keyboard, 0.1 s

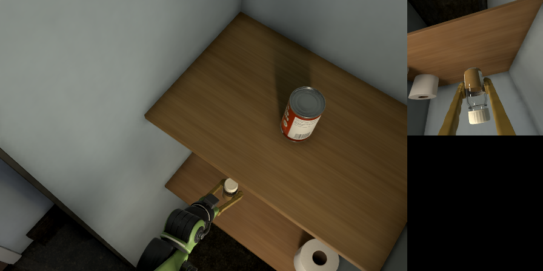R 73 1169 375, 49 65 58, -76 0 65, 41. Camera 1317, -1 90 43, 100 1 0

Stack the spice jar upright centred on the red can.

> a5 r19 s10 x9
